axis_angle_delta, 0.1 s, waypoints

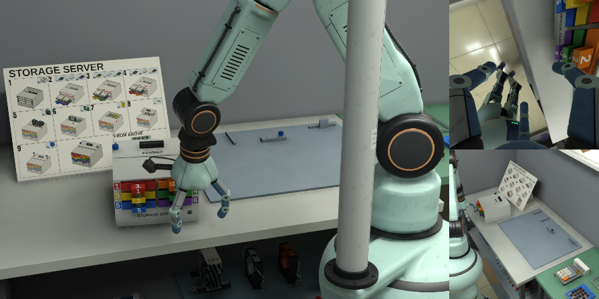R 316 237 101, 18 -11 -98, 30 -94 16, 103, tips 0 -60 147, 52 30 147, -51 30 147. Base. Camera -541 931 763, 67 -61 -43, -67 -75 2

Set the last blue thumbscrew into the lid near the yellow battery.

position: 0.7 0.1 0.3; rotation: 0.58 0.57 -0.58 0.7; gripper: 10.4; thumb: 0.0 0.0 0.0; index: 0.0 0.0 0.0; middle: 0.0 0.0 0.0
base: 0.0 0.0 0.0
